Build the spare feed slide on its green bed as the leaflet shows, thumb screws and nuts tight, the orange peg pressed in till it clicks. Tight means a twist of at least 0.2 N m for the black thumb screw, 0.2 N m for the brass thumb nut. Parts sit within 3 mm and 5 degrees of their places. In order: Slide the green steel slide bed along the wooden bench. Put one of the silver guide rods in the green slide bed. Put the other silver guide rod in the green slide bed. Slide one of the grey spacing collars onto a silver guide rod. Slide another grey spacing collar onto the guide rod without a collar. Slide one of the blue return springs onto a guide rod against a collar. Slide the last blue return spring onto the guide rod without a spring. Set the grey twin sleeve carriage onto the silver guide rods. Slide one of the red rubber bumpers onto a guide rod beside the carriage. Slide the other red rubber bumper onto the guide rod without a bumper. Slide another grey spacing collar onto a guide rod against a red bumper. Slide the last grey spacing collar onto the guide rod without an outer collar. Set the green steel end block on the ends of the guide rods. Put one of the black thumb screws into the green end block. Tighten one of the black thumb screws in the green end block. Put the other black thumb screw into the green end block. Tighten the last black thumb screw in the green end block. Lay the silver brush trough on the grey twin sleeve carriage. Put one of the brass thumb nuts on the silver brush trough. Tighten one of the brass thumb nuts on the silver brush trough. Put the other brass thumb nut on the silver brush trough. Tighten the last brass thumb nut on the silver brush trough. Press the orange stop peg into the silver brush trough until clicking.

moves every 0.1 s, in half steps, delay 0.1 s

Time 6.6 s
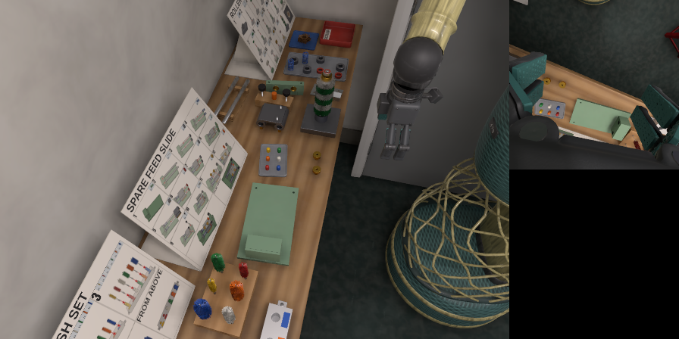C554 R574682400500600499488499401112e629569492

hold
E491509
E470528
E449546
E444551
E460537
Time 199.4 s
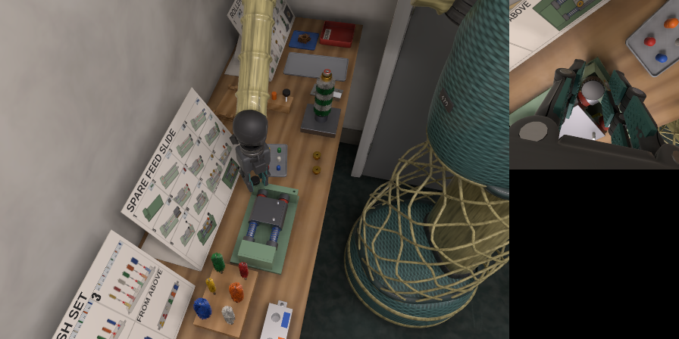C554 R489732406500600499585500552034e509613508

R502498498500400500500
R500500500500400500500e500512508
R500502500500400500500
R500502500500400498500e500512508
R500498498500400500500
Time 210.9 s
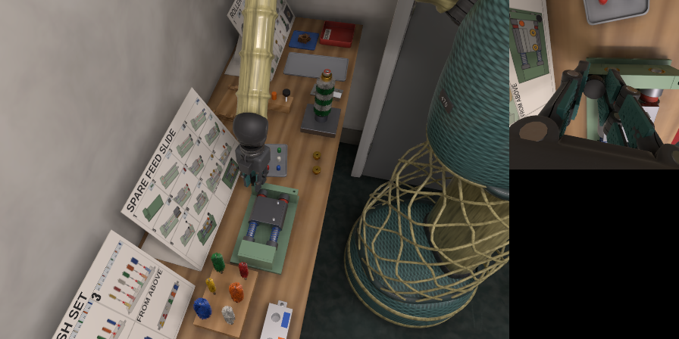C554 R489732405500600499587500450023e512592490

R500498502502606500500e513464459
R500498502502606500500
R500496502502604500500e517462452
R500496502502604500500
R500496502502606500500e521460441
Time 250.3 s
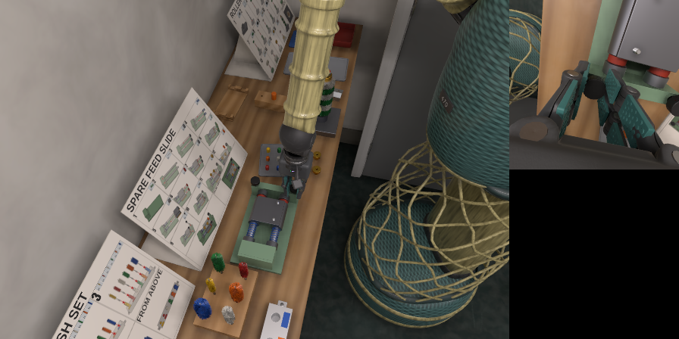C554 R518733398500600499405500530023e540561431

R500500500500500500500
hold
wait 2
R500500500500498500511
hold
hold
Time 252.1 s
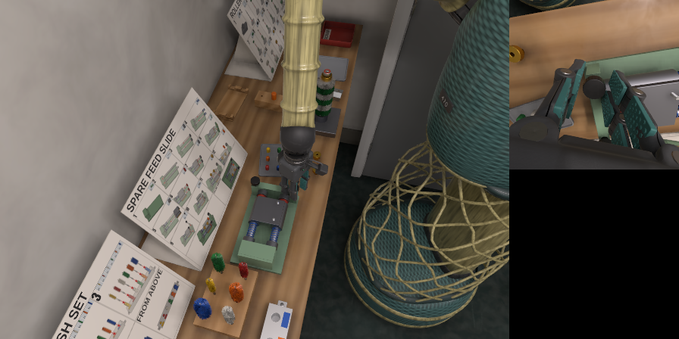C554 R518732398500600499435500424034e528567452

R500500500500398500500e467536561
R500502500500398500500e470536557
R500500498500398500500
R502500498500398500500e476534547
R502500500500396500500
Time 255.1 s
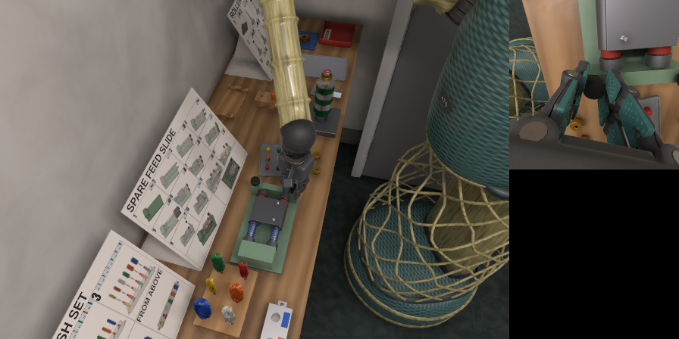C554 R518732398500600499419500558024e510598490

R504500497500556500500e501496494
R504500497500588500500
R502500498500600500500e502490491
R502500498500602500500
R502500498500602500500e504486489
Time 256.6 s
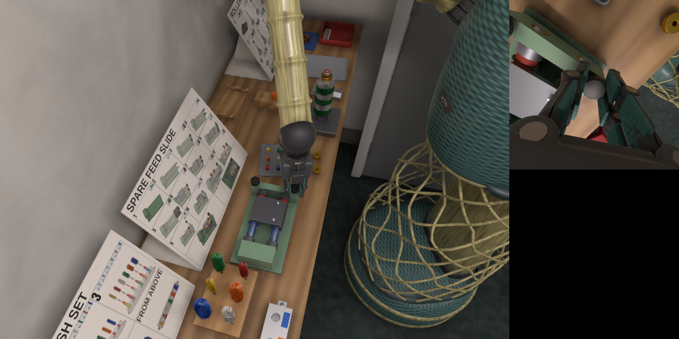C554 R518732398500600499600500499023e514586480

R502498500500602500500e511476473
R502498500500602500500
R502498500500600500500e516472466
R502498500500600500500
R502498500500600500500e521468459
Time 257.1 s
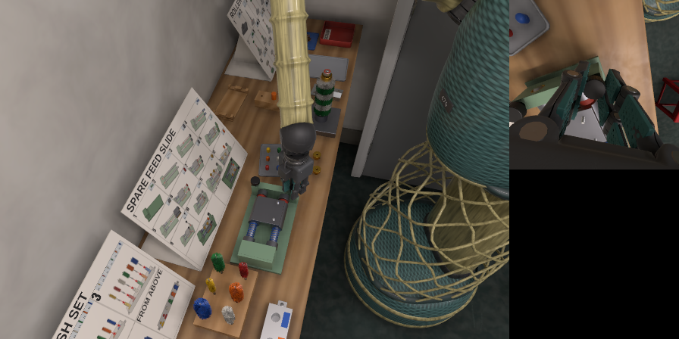C554 R518733398500600499556499417023e517579472

R502498500500602500500
R502496500500602500500e527466450
R502496500500600500500
R502496500500600500500e534466441
R502496500500602500500
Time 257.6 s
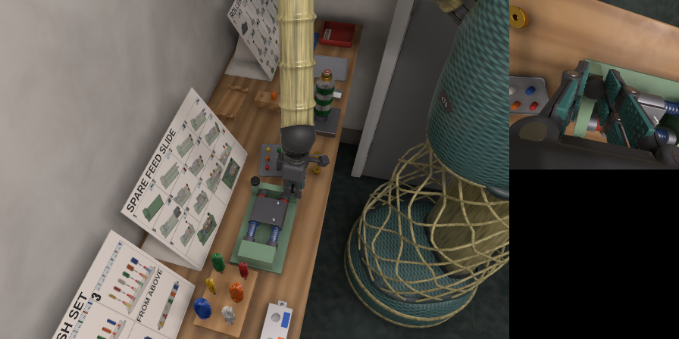C554 R518733398500600499463499407023e524570458

R500496500500602500500
R500496500500600500500e537474440
R500494500502600500500
R500494500502600500500e534482445
R500494500500584500500
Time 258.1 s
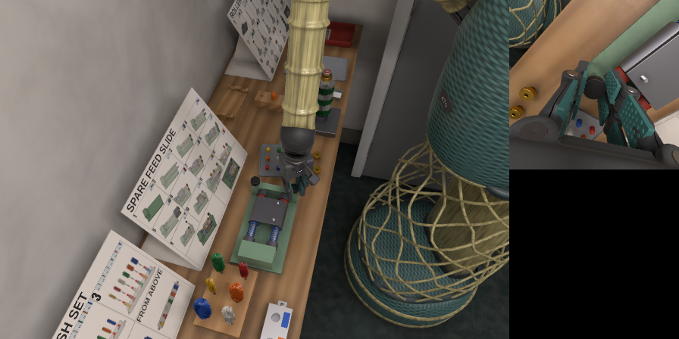C554 R518733398500600499402500479023e534563440

R500494500500546500500
hold
hold
R500500500500500500500
hold
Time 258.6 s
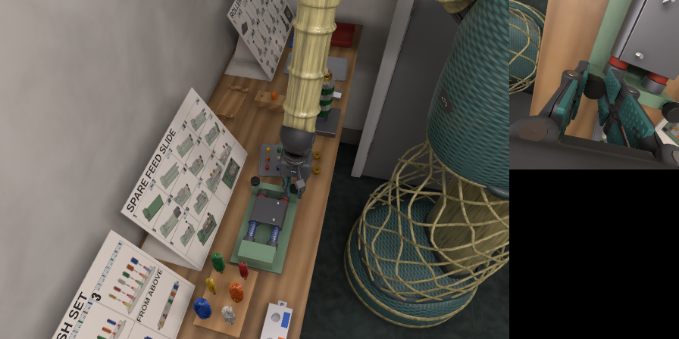C554 R518733398500600499402500519023e538562434

hold
hold
hold
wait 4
R500500500500500500511
hold
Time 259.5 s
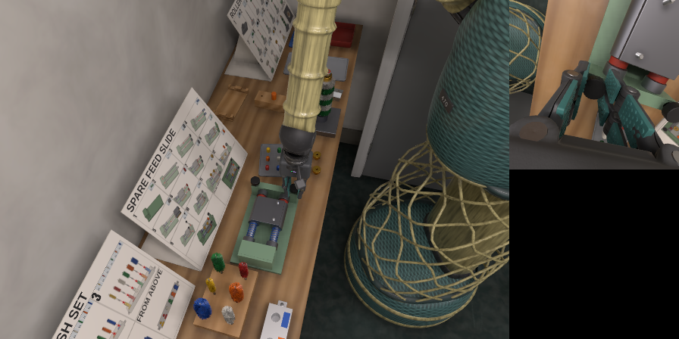C554 R518733398500600499402500519024e537562434

hold
hold
R500498500500478500500
R500496500500438500500
R500496500500408500500e472510548
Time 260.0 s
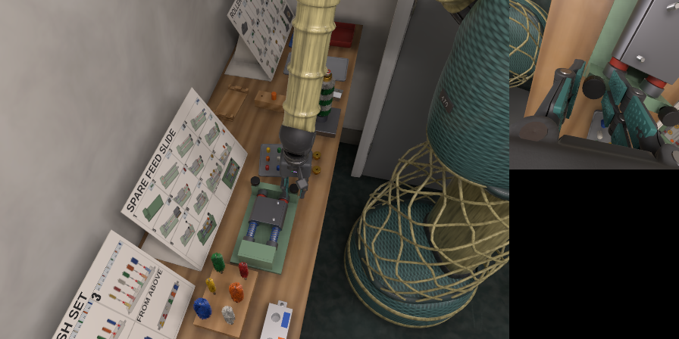C554 R518733398500600499400500506035e537562435

R500498500500398500500e466516557
R500500500500398502500e463522562
R502502500500398502500
R502502500500398500500e460532569
R500500500500398500500
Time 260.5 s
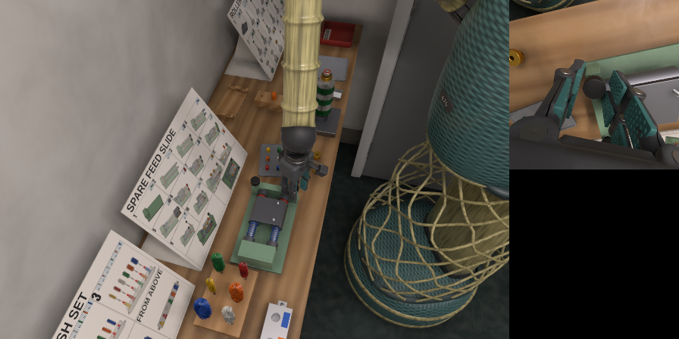C554 R518732398499600499440499420035e528567450

R500500500500398500500e465536564
R502500498500398500500
R502500498500398500500e473536552
R502502500500398500500
R500502500500398500500e480534543
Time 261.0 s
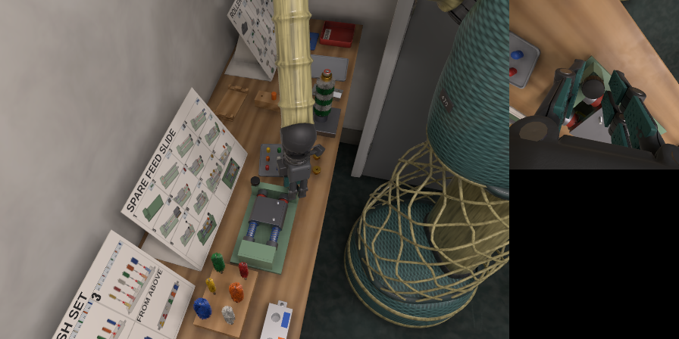C554 R518732398500600499534499406035e519576468

R500500500500398500500e482532542
R500500500500398500500e484528536
R502500500500396500500e487526529
R502500498500396500500e489524527
R502500500500398500500e490524522
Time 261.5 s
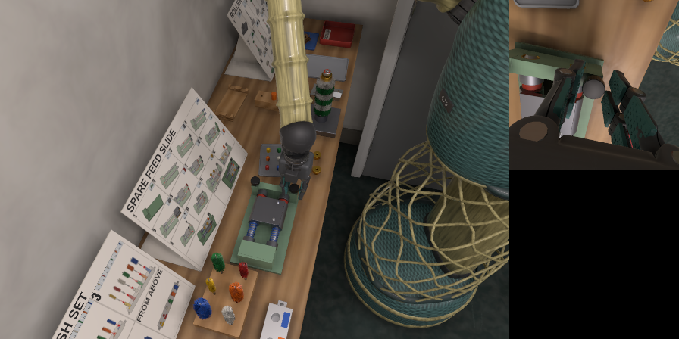C554 R518732398500600499597500477035e515585478

R500500500500398502500e492520520
R502500500500398500500
R500500500500398500500e492520522
R500500498500398500500
R500502500500398500500e493518516
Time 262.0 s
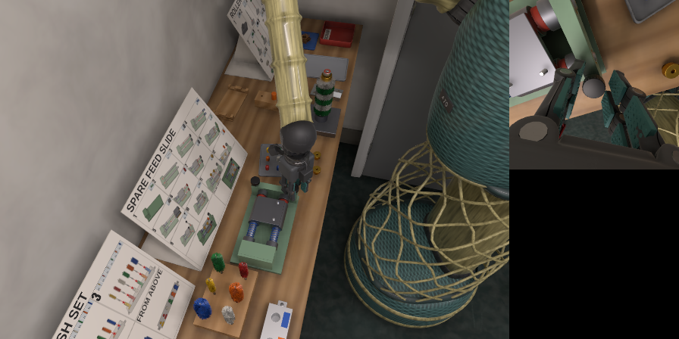C554 R518732398500600499573501569035e512590484

R502500500500400500500
R500500500500402500500e495516515
R500500498500402500500
R500500500500402500500e496514513
R502500500500402500500
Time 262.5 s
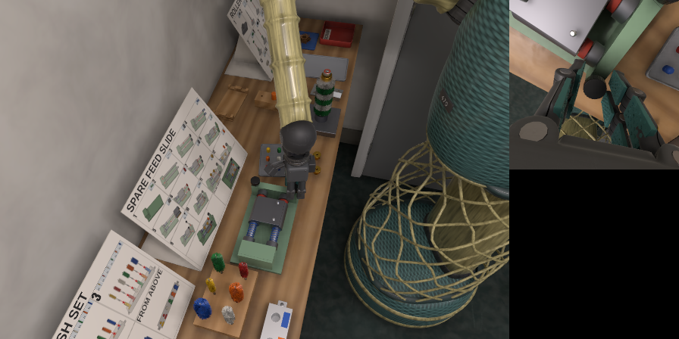C554 R518732398500600499486500599035e511595487

R502500500500402500500e496514513
R500500498500402500500
R500500500500410500500e496510513
R500498500500444500500
R500500500
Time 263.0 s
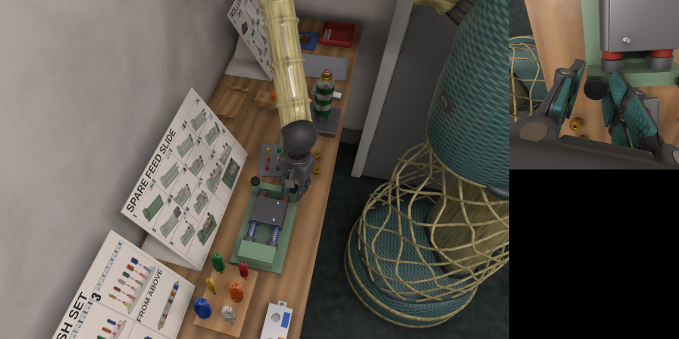C554 R518732398500600499415500552035e510598490

R500500500500498500500
R502500500500500500479
hold
R500500500
hold
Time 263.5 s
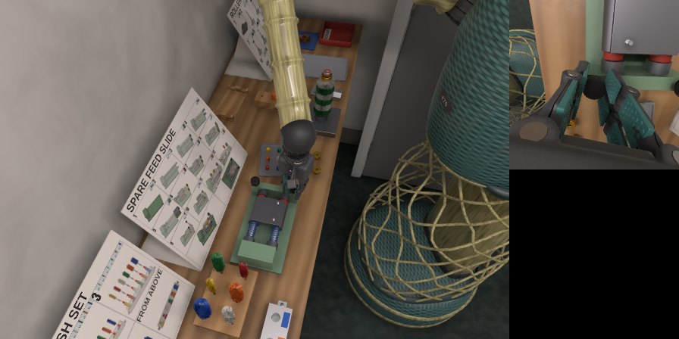C554 R517732398499600499413500549024e510598491

R504500497500508500500
R504500497500544498500
R504500497500582498500e501494496
R504500497500598500500
R504500497498602500500e503490493
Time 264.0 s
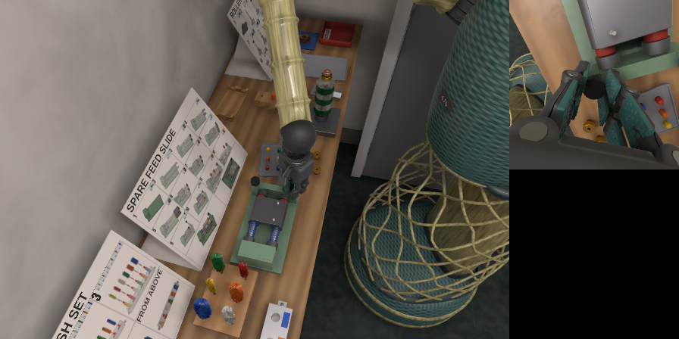C554 R517732398500600500440500580023e510597490

R504500497498604500500
R502500500500602500500e502490491
R502500498500602500500
R502500498500604500500e504486489
R502500498500602500500
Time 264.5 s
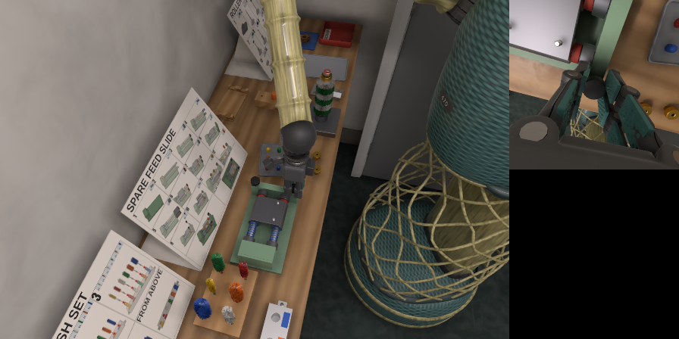C554 R518733398500600499533501594023e511593487

R502500500500602500500e506484487
R502500500500602500500
R502498500498600500500e507482484
R502498500500600500500
R502498500500602500500e508480480
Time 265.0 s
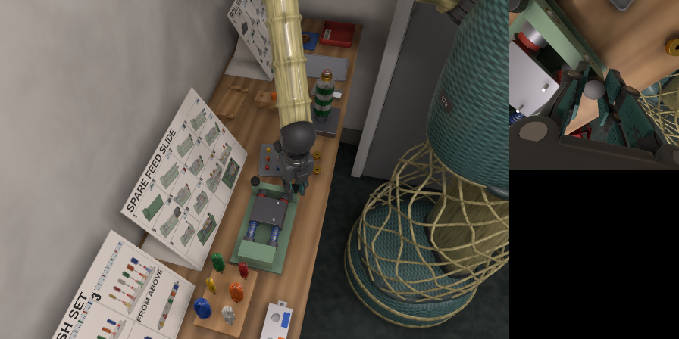C554 R518733398500600499597500525023e513589482

R502498500500602500500
R502498500500600500500e510478478
R502498500500600500500
R502498500500602500500e513474471
R502498500500602500500
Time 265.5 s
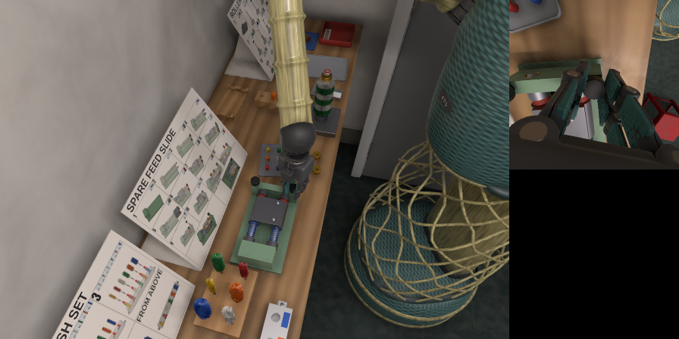C554 R518733398500600499575500434023e515583476

R502498500500600500500e516472466
R502498500500600500500
R502498500500602500500e522468457
R502498500500602500500
R502496500500600500500e529466448
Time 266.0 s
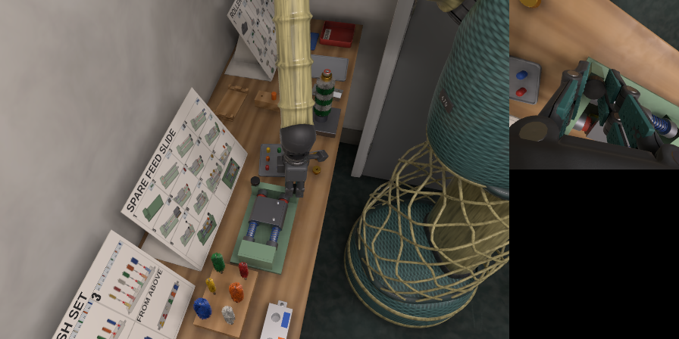C554 R518733398500600499487499401023e520575465

R502496500500600500500
R500496500500600500500e535466438
R500496500500602500500e535470438
R500496500500602500500
R500496500502600500500e539476438
